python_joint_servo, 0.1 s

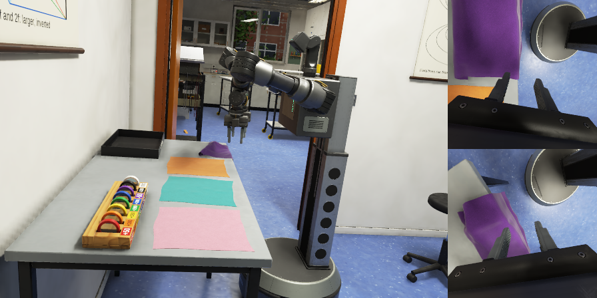R joints 113 5 -108 126 -61 10 133, 365 -40 85, -3 5 -100, -97 22 4, 48. L joints 109 15 -106 124 -68 12 95, 400 97 84, -5 -2 -100, -97 23 4, 48. Torso joints 688. Base. Camera 641 1766 464, -11 -96 -25, -99 9 9
right.servo_j([1.974, 0.093, -1.885, 2.196, -1.058, 0.175, 2.316])
right.gripper.move(0.048)
left.servo_j([1.909, 0.266, -1.854, 2.162, -1.193, 0.207, 1.655])
left.gripper.move(0.048)
torso.move(0.688)
base.move(0.000, 0.000, 0.000)

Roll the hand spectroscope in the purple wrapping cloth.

right.servo_j([1.980, 0.135, -1.890, 2.137, -1.064, 0.170, 2.231])
left.servo_j([1.908, 0.294, -1.847, 2.075, -1.181, 0.217, 1.553])
